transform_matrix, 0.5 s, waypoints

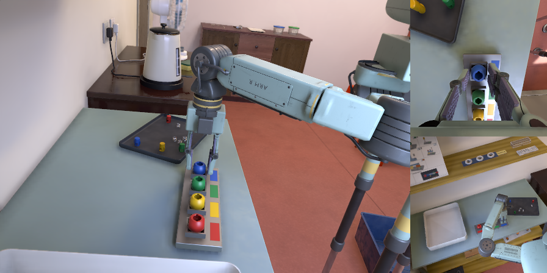R 641 183 49, 0 -1 -100, -99 -13 0, 39. Camera 579 837 440, 8 -90 -44, -98 -14 11
matrix: 0.129 -0.992 -0.001 0.641 -0.992 -0.129 -0.006 0.183 0.006 0.002 -1.000 0.049; gripper: 0.039

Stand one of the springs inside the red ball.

matrix: 0.130 -0.992 -0.001 0.641 -0.991 -0.130 -0.006 0.183 0.005 0.001 -1.000 0.061; gripper: 0.040
